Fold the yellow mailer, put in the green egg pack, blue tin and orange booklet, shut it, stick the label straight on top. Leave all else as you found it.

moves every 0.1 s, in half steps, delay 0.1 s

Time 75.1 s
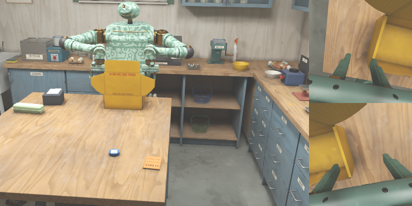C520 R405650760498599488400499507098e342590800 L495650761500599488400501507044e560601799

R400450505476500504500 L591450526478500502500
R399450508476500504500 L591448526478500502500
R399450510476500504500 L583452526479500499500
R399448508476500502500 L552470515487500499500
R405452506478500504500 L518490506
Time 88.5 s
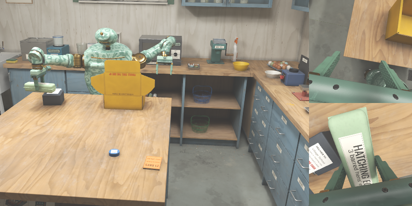C520 R321652729500600499485499401063e294619793 L517644798495589454401499510090e531600895

R596498568501498498500
R598498567501498498500
R598500567501496498500
R598500567
R597498570504498499500
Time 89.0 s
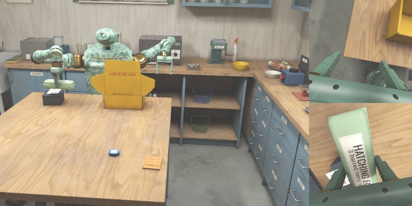C520 R343652745500600499487499401063e293616795 L517644798495589454400499510090e531600895

R596498568502498499500
R598498567502496499500
R597498563
R598498559501498498500
R603500547501498498500
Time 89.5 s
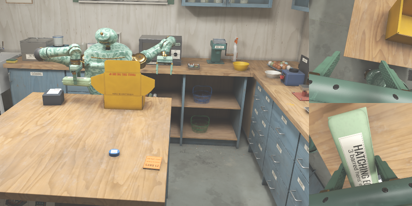C520 R369652763499600500490500401063e302609789 L517644798495589454400499510090e531600895

R606500532502498499500
R610498517502496499500
R615498503
R616498494
R615500490
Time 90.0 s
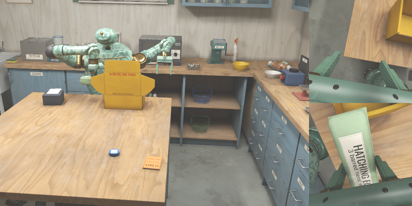C520 R401652770499600501492501400063e326602779 L517644798495589454400500510090e531600895

R617500490499498498500e612504479
R609500490
R569500494
R525498500
R502498501
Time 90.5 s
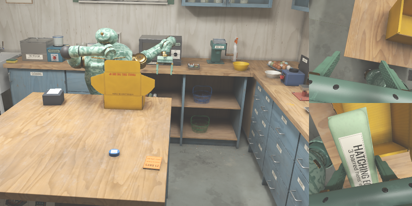C520 R425652768499600501493501400063e352602774 L517645798495589454400499510090e531600895

hold
R508498498
R542498487
R576500474
R595502469
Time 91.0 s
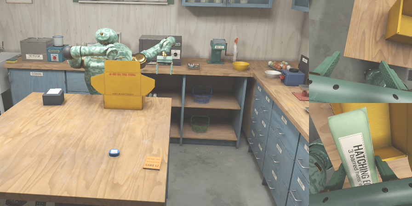C520 R430652766500600501493501400063e356602774 L517644798495589454400500510090e531600895

R595504469
R578514473
R555526481
R530546490
R510562497
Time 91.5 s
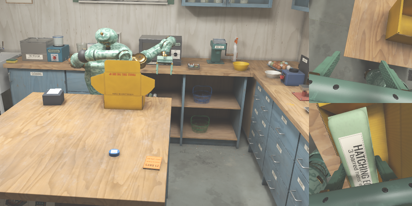C520 R451656759499600501493501400063e380608778 L517644798495589454400499510090e531600895

R500576500
R498584501
R500578500
R500566500
R499548502
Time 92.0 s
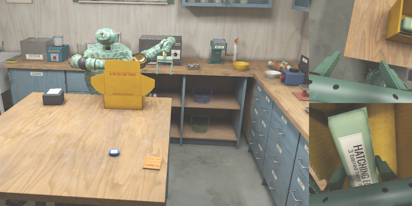C520 R451676759500600501493501400063e380620775 L517644798495589454400499510090e531600895

R499530502499500498510
R498514501
R498504501500500500500
hold
R501498502
hold
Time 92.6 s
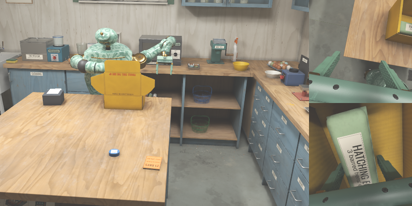C520 R451683759500600501493501400073e380625774 L517644798495589454400499510090e531600895

hold
hold
R500482500
R500460500
R501432502
R498412501
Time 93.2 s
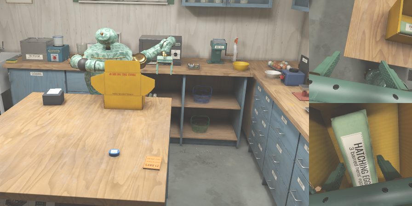C520 R451678759500600500493501400073e380623774 L517644798495589454400499510090e531600895

R498402501
R496402501500500500525
R485406504500502500500
R469416506498506499500
R440444509495520495500
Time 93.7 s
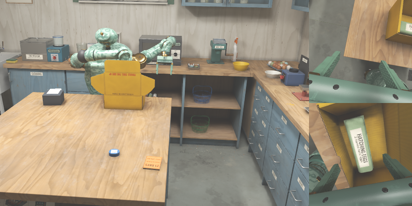C520 R450655759501600500492500400098e380608778 L517644798495589454400499510090e531600895

R417474514491534490500
R405492515490542486500
R400498514490546486500
R400500514491546488500
R401500516491546488500
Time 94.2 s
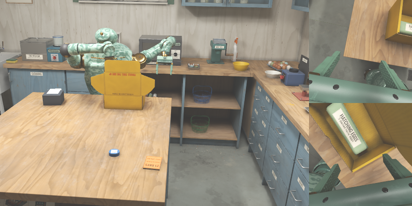C520 R426647762510599489458494409098e351599776 L517644798495589454401499510090e531600895

R399502516490546486500
R396502515490546486500
R398500514491546488500
R398500514491546488500
R398500514488546487500
